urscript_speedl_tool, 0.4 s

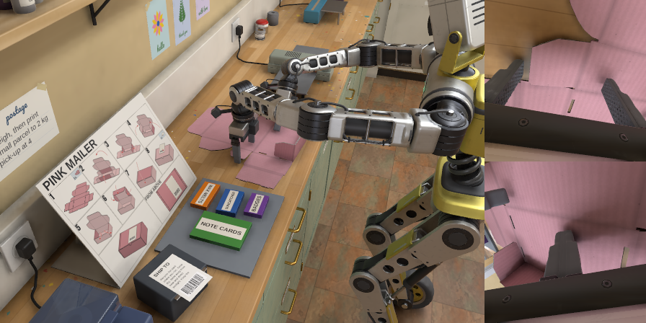R 117 846 1319, -25 78 -58, 21 62 75, 0. L 6 843 1189, 4 100 7, 41 -8 91, 100. Base. Camera 862, 0 60 80, 100 0 0

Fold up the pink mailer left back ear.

speedl(in_tool([0.000, 0.000, 0.000, 0.00, 0.00, 0.00]), a=5) # right
rq_move(255) # right
speedl(in_tool([0.000, 0.025, 0.008, -0.02, 0.00, 0.00]), a=5) # left
rq_move(24) # left
set_base([0.000, 0.000, 0.000])
